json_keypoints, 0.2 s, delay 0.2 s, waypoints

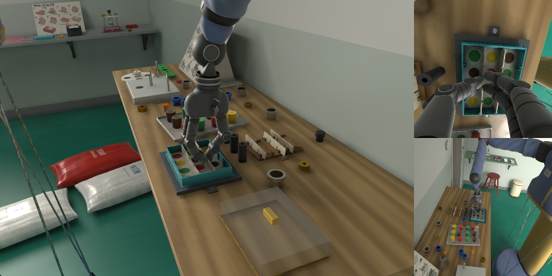R 516 -320 41, -8 3 -100, -95 29 8, 0, tips 0 -10 176, 15 10 178, -15 10 178. Camera 92 -931 460, 52 73 -45, 80 -59 -4
{"arm": {"points": [525.8, -322.8, 160.8, 525.8, -322.6, 40.4, 506.8, -316.7, 42.1], "thumb": [0.0, -10.5, 176.0], "index": [15.2, 9.8, 177.6], "middle": [-15.2, 9.7, 177.7]}}

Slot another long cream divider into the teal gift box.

{"arm": {"points": [525.7, -322.4, 156.5, 526.5, -322.3, 36.1, 507.5, -316.3, 37.6], "thumb": [0.0, -1.6, 172.2], "index": [15.2, 2.3, 174.8], "middle": [-15.2, 2.2, 174.8]}}
